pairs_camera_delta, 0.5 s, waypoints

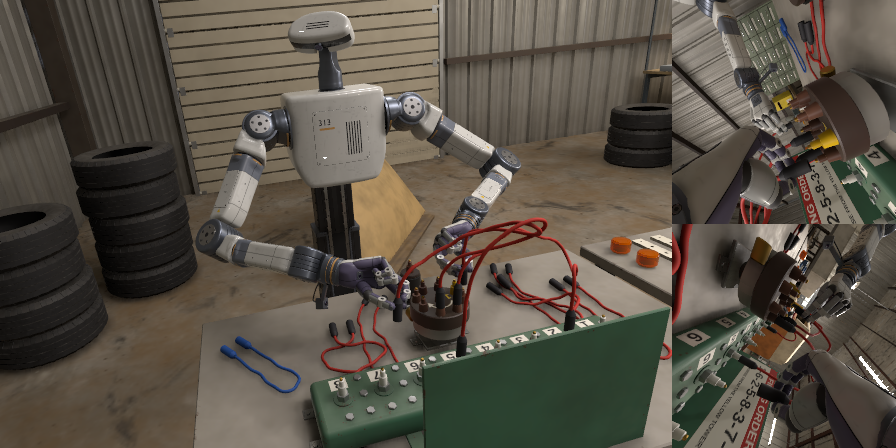R 120 155 887, 48 42 -77, 88 -27 40, 13, tips 14 31 124, 24 58 125, 7 59 125, -10 43 56, -22 42 51. L 281 100 1006, 16 54 -82, 99 -7 14, 13, tips 15 -31 124, 24 -58 125, 6 -59 125, -10 -43 56, -22 -42 51. Base. Camera 674, -9 -92 -37

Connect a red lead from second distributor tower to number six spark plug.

R: position x=+36 y=+38 z=-50 rotation rx=+2.5 ry=+2.1 rz=-3.2 grip=-13 thumb thumb_x=+3 thumb_y=+19 thumb_z=-6 index index_x=-2 index_y=-9 index_z=-3 middle middle_x=-1 middle_y=-8 middle_z=-4 ring ring_x=+0 ring_y=+0 ring_z=+0 little little_x=+1 little_y=+0 little_z=+1 | L: position x=+0 y=+7 z=+3 rotation rx=-4.2 ry=-0.7 rz=+1.2 grip=-13 thumb thumb_x=+3 thumb_y=-17 thumb_z=-6 index index_x=-2 index_y=+9 index_z=-3 middle middle_x=-1 middle_y=+8 middle_z=-3 ring ring_x=+0 ring_y=+0 ring_z=+0 little little_x=+0 little_y=+0 little_z=+0 | base forward=+0 left=+0 turn_left=+0.0
